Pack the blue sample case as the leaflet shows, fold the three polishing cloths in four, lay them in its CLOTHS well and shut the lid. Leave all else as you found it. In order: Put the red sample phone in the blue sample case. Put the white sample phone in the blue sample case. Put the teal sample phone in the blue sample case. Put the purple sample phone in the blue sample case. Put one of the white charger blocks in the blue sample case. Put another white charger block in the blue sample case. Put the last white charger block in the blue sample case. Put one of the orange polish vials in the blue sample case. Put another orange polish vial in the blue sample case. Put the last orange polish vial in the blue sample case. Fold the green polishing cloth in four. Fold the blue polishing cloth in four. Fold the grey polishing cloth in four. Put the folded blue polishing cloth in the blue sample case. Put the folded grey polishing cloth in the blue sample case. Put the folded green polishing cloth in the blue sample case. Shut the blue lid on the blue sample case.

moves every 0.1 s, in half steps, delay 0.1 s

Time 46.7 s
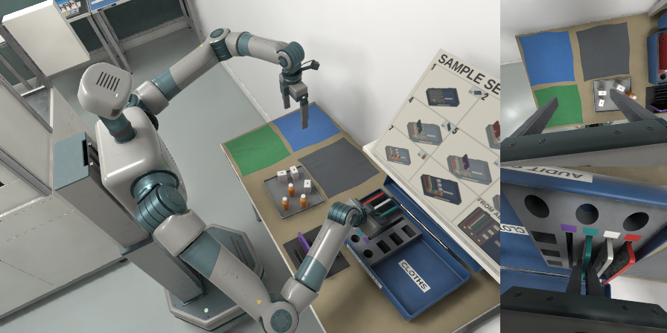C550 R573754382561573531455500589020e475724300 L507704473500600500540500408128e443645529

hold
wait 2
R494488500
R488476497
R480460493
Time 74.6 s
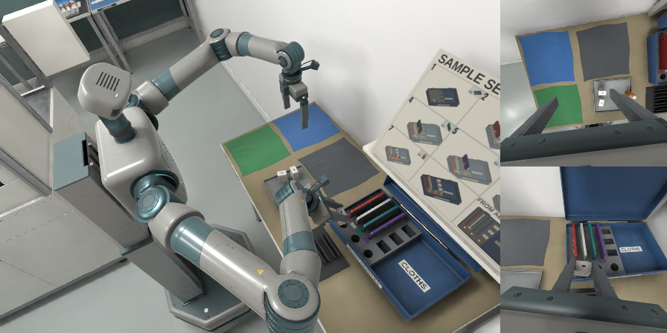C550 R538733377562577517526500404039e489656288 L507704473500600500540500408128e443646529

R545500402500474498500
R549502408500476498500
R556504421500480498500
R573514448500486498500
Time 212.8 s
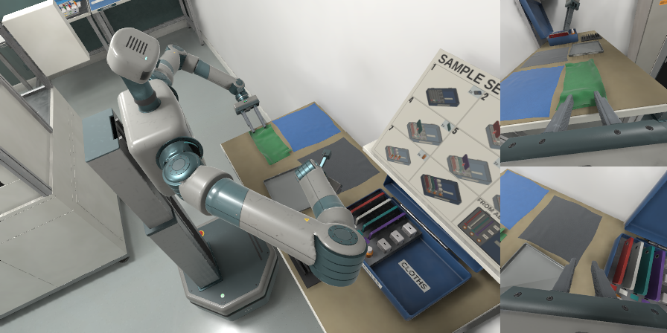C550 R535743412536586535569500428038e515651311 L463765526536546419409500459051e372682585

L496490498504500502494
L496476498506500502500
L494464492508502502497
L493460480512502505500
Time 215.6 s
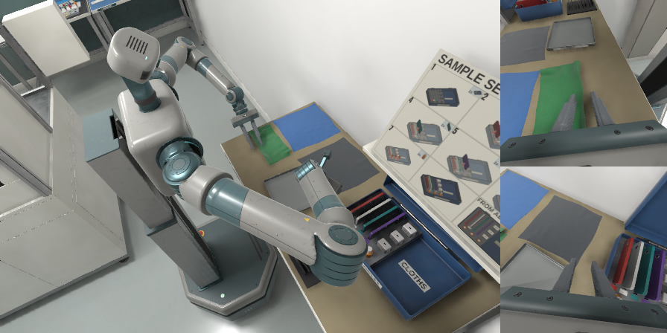C550 R535743412536586535569500428038e515651311 L460765497528574438409500459036e384675587

hold
hold
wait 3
L498502500500500500491
L500502500
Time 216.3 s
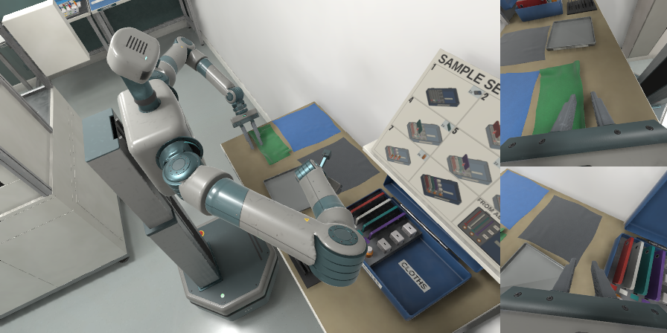C550 R535743412536586535569500428038e515651311 L460765497528574439409501459034e384675587

L502502502500500502491
L506502502
L506502502500500502491
L508502504
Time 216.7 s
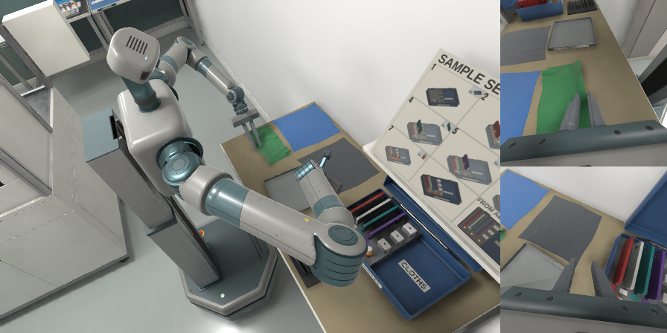C550 R535743412536586535569500428038e515651311 L461765498528574439409500459008e384675587

L508502502502500500495
L510502505
L508502504
hold
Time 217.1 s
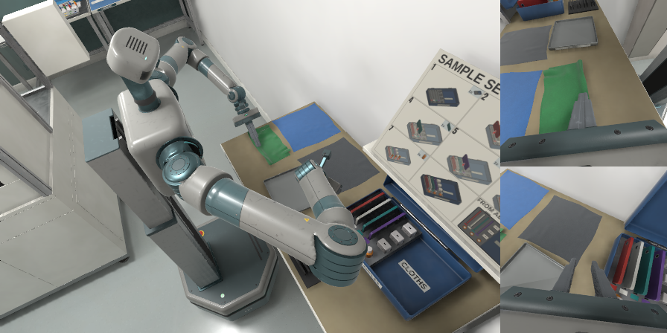C550 R535743412536586535569500428038e515651311 L462765498527574439409500459000e385675587

hold
L502502502
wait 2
L500488500500500500500
L500480500500500500530
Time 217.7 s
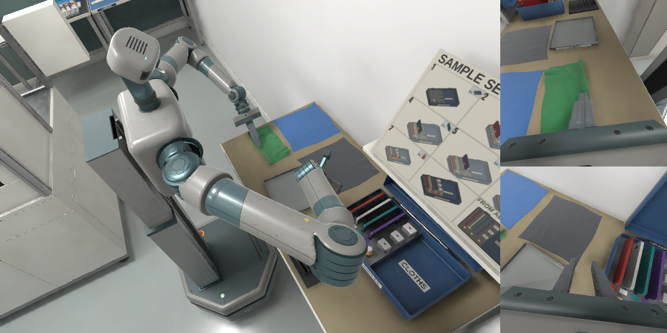C550 R535743412536586535569500428038e515651311 L462765498527574439409500459000e386676587

L498472500
L496474498500500500540
L496480498500500500524
hold
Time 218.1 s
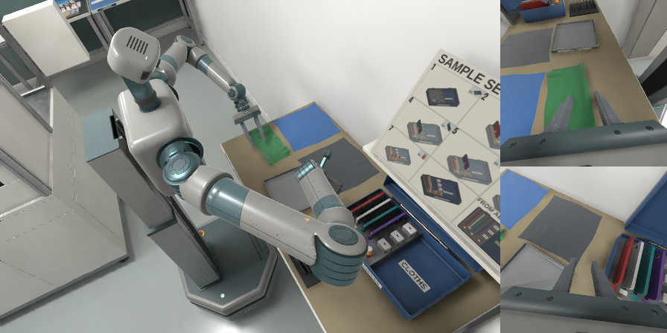C550 R535743412536586535569500428038e515651311 L462762498527574439409500459054e385674587

L498496500
L498500500
L498506500
L498512498
L498512498
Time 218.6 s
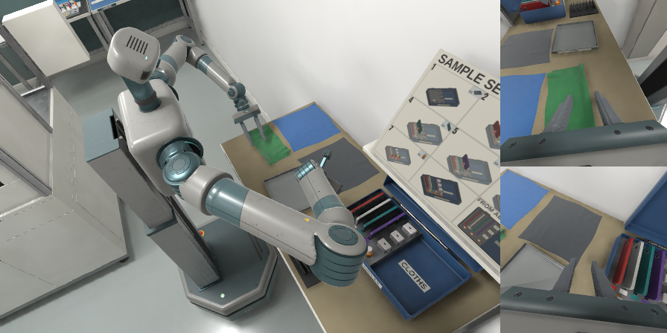C550 R535743412536586535569500428038e515651311 L462761499527574439409500459054e384674588

hold
hold
hold
hold
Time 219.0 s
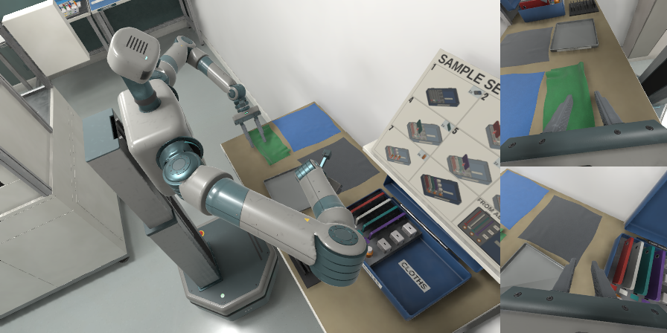C550 R535743412536586535569500428038e515651311 L462763498527574439409500459054e385674587

L504504502500500498496
L510508505
L510512505
L508510502
L504508500
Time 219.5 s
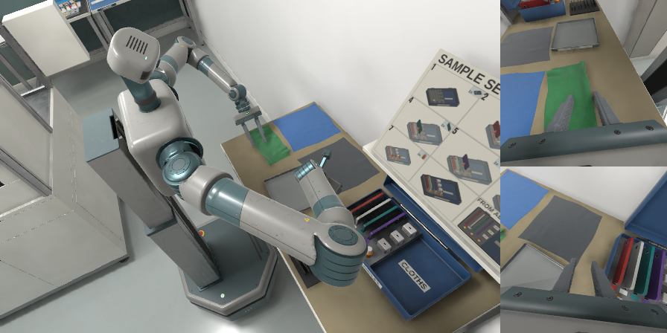C550 R535743412536586535569500428038e515651311 L464764499528574439409500459050e386675587

hold
hold
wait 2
L498500500
L498502500
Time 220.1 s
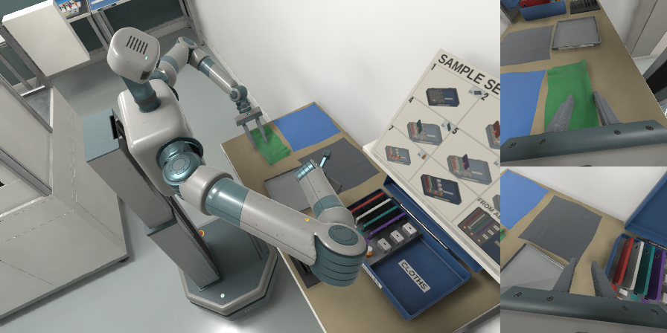C550 R535743412536586535569500428038e515651311 L464765499528574439409500459050e386676587

L498504500
L498506500
hold
L496506498500500502492
L494506498
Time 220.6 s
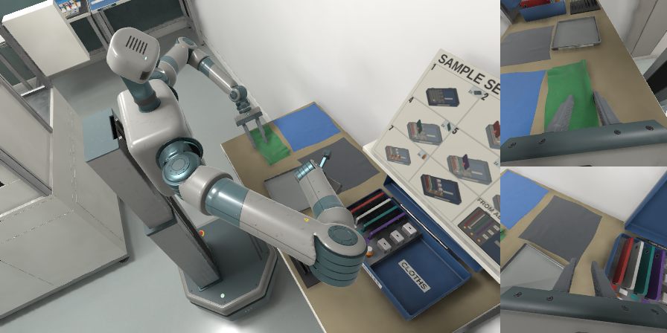C550 R535743412536586535569500428038e515651311 L464765499528574439409501459048e386676587

L488506495500500502492
L486506493
L482504493502502502492
L482504491
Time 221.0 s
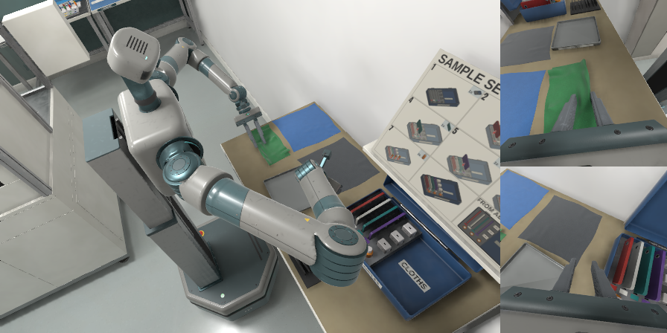C550 R535743412536587535569500428038e515651311 L464765499529573439409502459027e386676587

L482506493500502504491
L490506495500500504500
L496506500500500504492
L502506500
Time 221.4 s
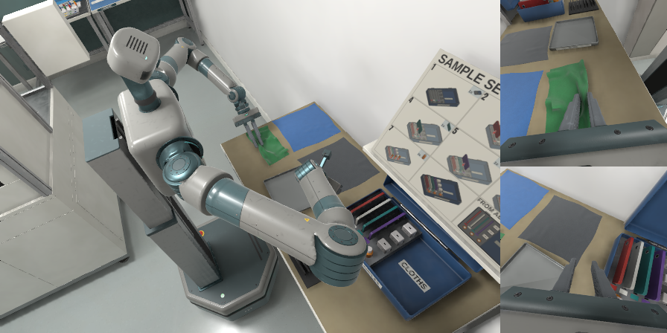C550 R535743412536586535569500428038e515651311 L462765498528574439409501459011e385676587

L504506502500500502494
L508506504500500502494
L508506504
L508504504502500500500
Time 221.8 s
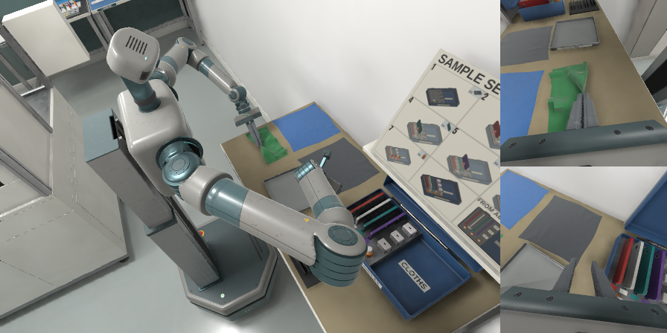C550 R535743412536586535569500428038e515651311 L463765499527574438409500459003e386676587

hold
hold
hold
hold
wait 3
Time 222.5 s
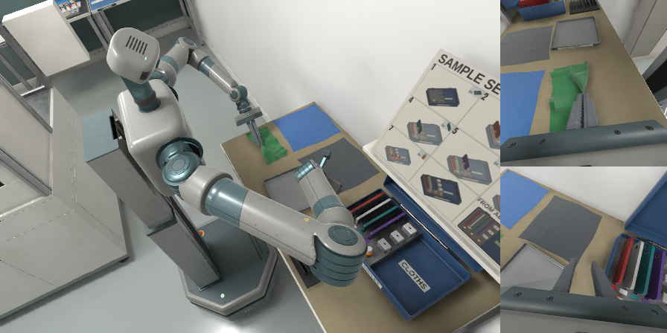C550 R535743412536586535569500428038e515651311 L464765499527574438409500460003e386676587

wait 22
L500506502
hold
hold
L502504502
hold
hold
L500506500
hold
L500504500
hold
hold
hold
hold
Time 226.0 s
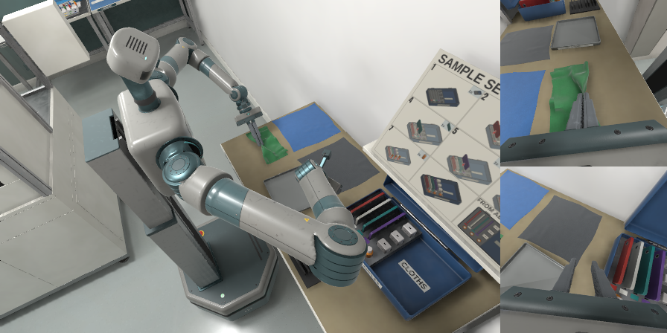C550 R535743412536586535569500428038e515651311 L464765499527574438409500460003e386676587

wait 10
L494502500
L490500499
L480500497
L468498496
L458498494
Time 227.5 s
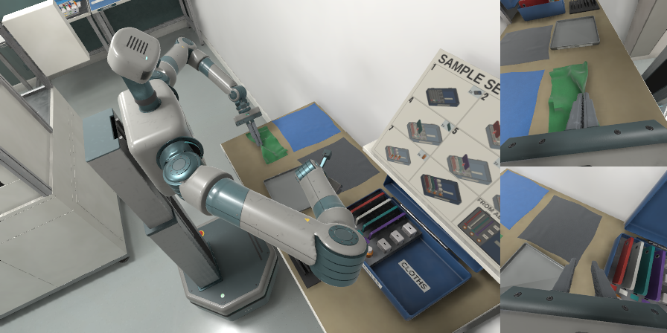C550 R535743412536587535569500428038e515651311 L463765499528574439409501459003e385676587

L454498494498500500500
L452498492
L452498494
L450498493
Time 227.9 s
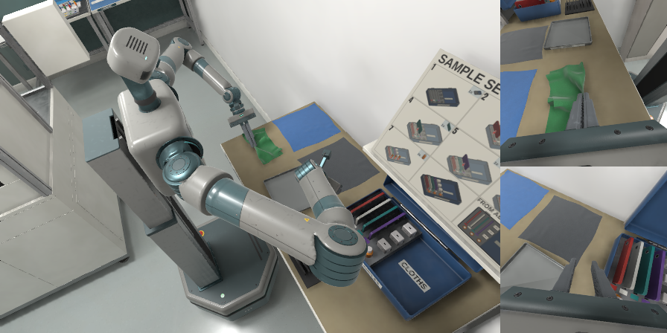C550 R535743412536586535569500428038e515651311 L455765498528574438409500459003e380675587

L450498493498500500500
L450498491
L450500491
L450500491498500500500
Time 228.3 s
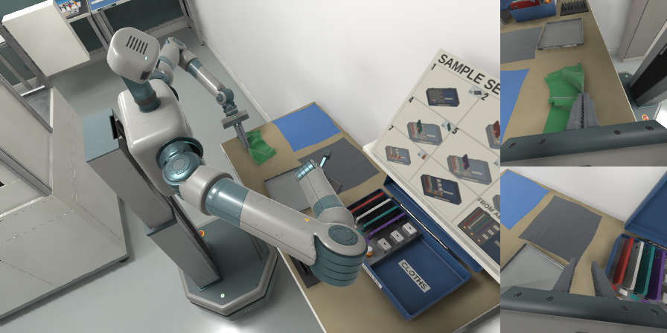C550 R535743412536586535569500428038e515651311 L447765497528573438409500459003e373674587

L450500491
L450500493498500498500
L450498491
L454498494
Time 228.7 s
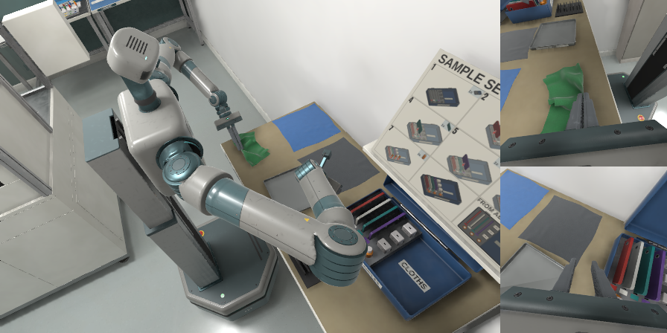C550 R535743412536586535569500428038e515651311 L438765496529572437409500459003e364672587

L460498494
L468498494498502500500
L478500495
L486500497
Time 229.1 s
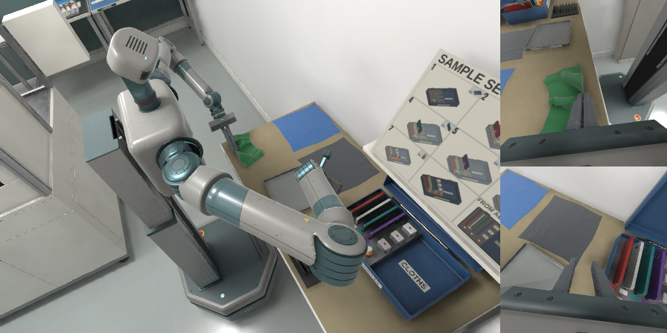C550 R535743412536586535569500428038e515651311 L432765495529572437409501459003e361671586

hold
hold
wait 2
L500500502500498500500
L502498504500496500500
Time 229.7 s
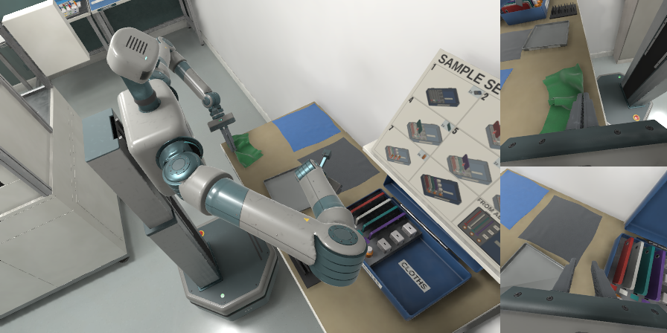C550 R535743412536586535569500428038e515651311 L431765495528572436408500460003e360671586

L505498510500494500500
L507498516500494500500
L509498520500492500500
L511498521500492500500
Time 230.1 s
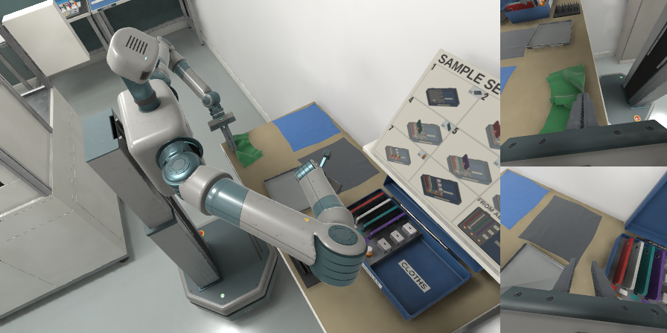C550 R535743412536586535569500428038e515651311 L432765497530572437410500457003e359670586

L509498516
L505498510500496500500
hold
L500498502
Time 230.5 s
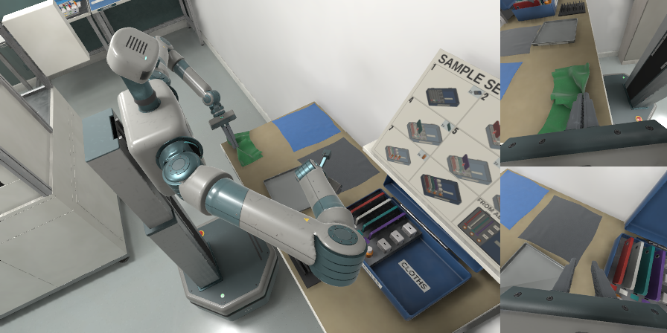C550 R535743412536586535569500428038e515651311 L434765500532572438411500454003e358669586

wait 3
L498498502
L496498506
L494500510
L494500510
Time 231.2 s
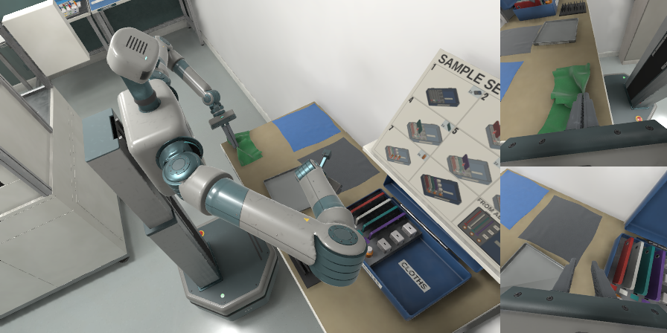C550 R535743412536587535569500428038e515651311 L434765501532572438411500454003e357669586

L496500508
hold
hold
hold
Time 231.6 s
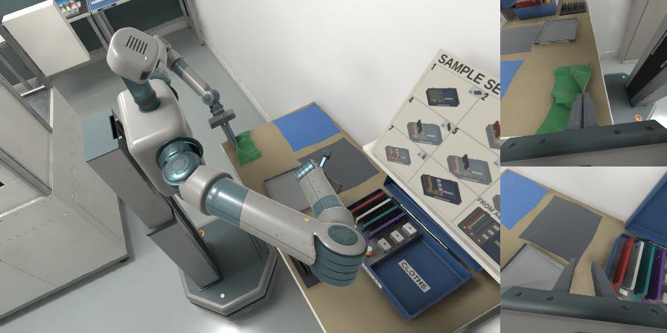C550 R535743412536586535569500428038e515651311 L433765502532571438411500454003e356668586

L494498498502500500509
L488496495502500500521
L484496493
L484496491500500500508
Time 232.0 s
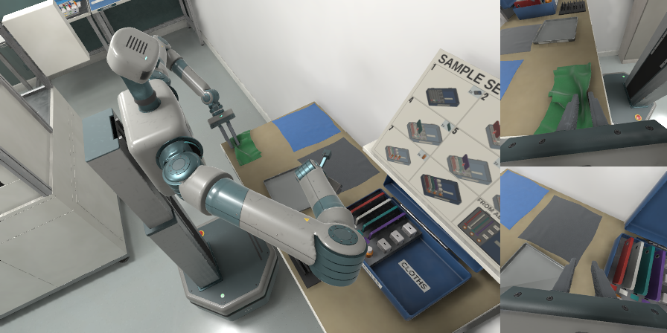C550 R535743412536587535569500428038e515651311 L432765502532572439411500453024e355668586

L484494491
L486492493
L488490495
L492490498
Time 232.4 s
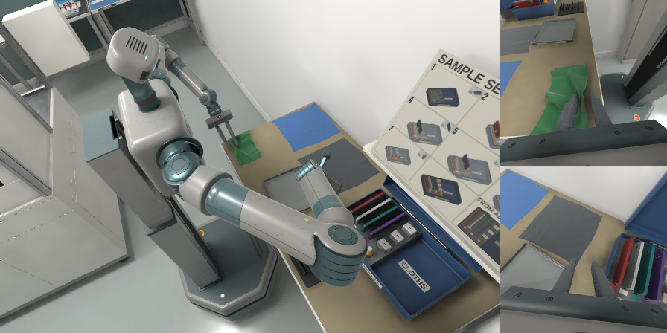C550 R535743412536586535569500428038e515651311 L430764501532572438411500454032e354667586

hold
L498496500500500498503
hold
L498498498
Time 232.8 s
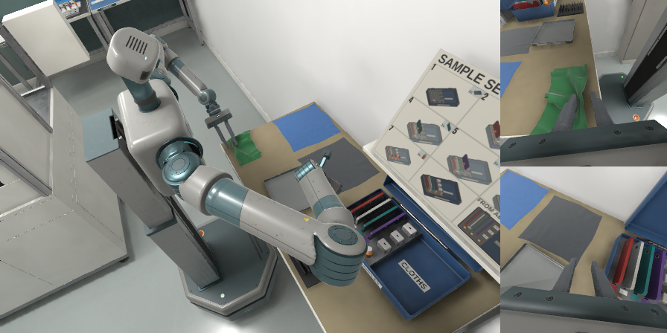C550 R535743412536586535569500428038e515651311 L429763501533572438411500454035e353666585

hold
hold
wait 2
L498488506498500500500
L495476512496500498505
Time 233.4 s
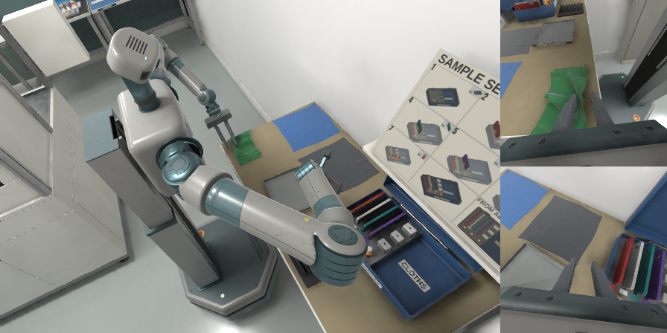C550 R535743412536587535569500428038e515651311 L429763501533572438411500454035e352666585

L493460522492498498500
L493450528488498497507
L492456532484494503500
L494470532479490511500
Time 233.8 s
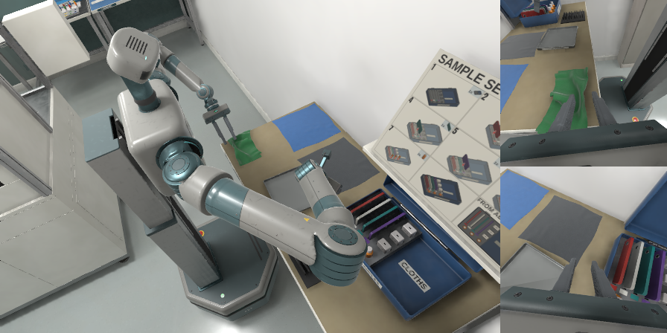C550 R535743412536586535569500428038e515651311 L428757505534568435412499453042e347662584

L496484530475486519500
L499494526475484523503
L499500524475482525500
L499500524475482525500
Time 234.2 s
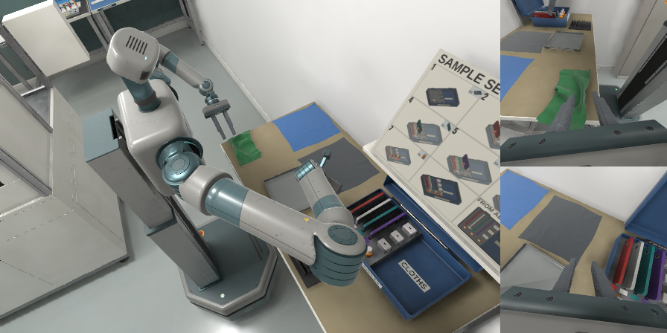C550 R535743412536587535569500428038e515651311 L427754510532562429417483447045e344659584

L499500526475482525500
L499500526475482525503
L499502526475482525500
L499502526475482525500
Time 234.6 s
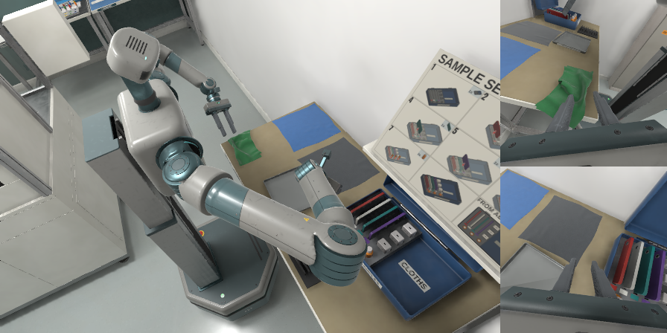C550 R535743412536586535569500428038e515651311 L427754515532556423427462443048e345660584

L499502526475482525500
L499502526475482527503
L499502526475484527500
L499502526475484525500
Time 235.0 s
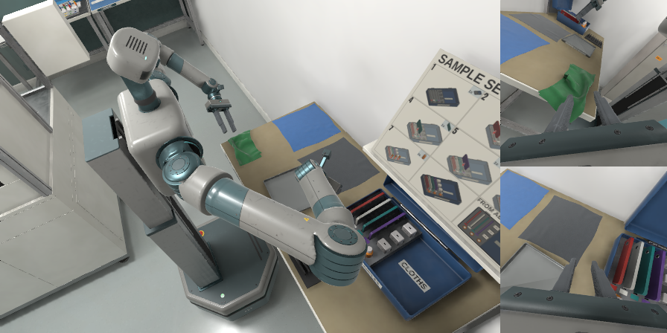C550 R535743412536586535569500428038e515651311 L427755520532549419441443443051e346662584

L499502526475482525500
L499502526477482525503
L499500522479486521500
L499500518483488517500
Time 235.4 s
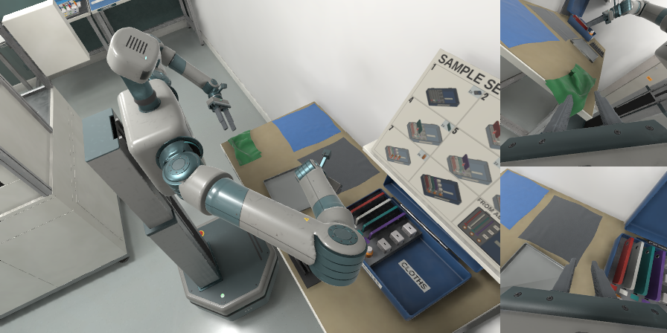C550 R535743412536587535569500428038e515651311 L427756524534541415456427447054e348664585

L499500514485490515500
L501500512487490513500e500514498
L501500512487492513500e490524494
L499500514487490513500e484526491
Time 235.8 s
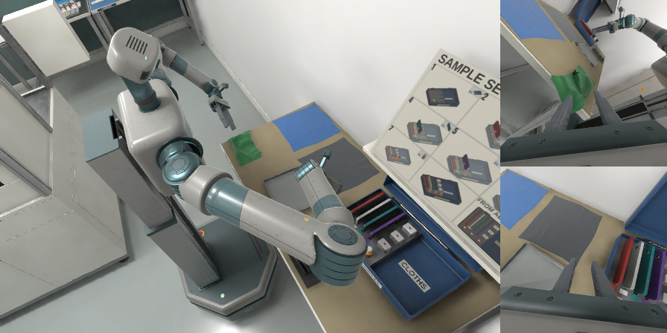C550 R535743412536587535569500428038e515651311 L428756527536536414466419452054e349665585

L499500516485490515503e486528491
L499504518483490517500e487538489
L503510516477490519500e493550488
L505518514473490521500e501564486
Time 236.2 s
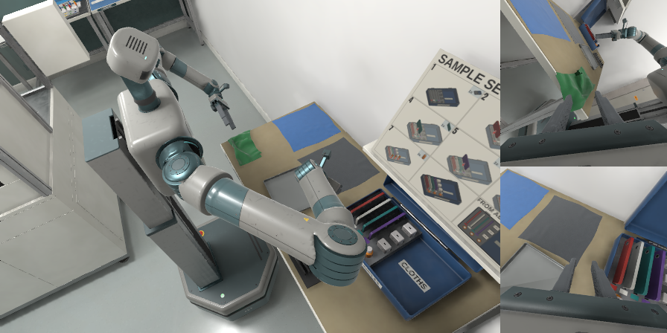C550 R535743412536586535569500428038e515651311 L428756530537532413476412458057e347670583

L509526512469490520500e507578482
L511530511467492520500e513588479
L512532509467492520500e515592475
L512530507469494520500e515586473
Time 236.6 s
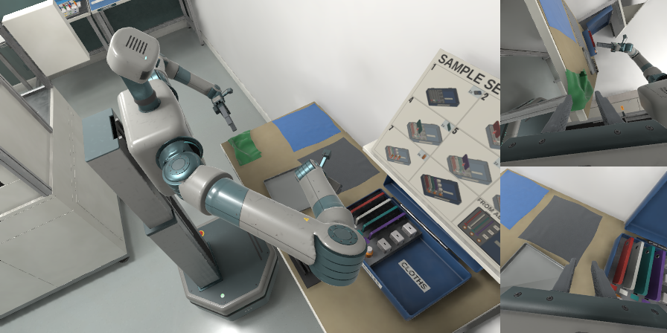C550 R535743412536587535569500428038e515651311 L429761532539520410490404474057e348682581

L510528506471494519500e519578475
L510522505477496515500e517560479
L506516502484496509500e513548483
L504508500490498505500
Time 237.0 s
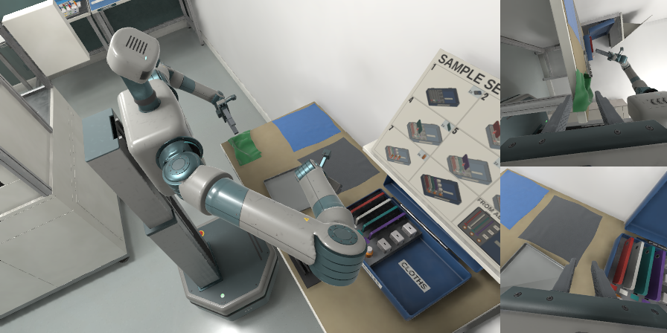C550 R535743412536587535569500428038e515651311 L431766534540509409501400490057e350695576

hold
L500500500
hold
hold
hold
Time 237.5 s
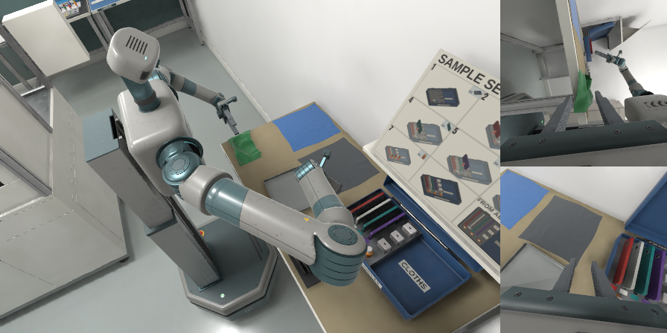C550 R535743412536587535569500428038e515651311 L432767534540507409502400494057e351699575

L504500494
L509500488e500514492
L515500481e499522488
L519500475e495528484
L522500469e491528482
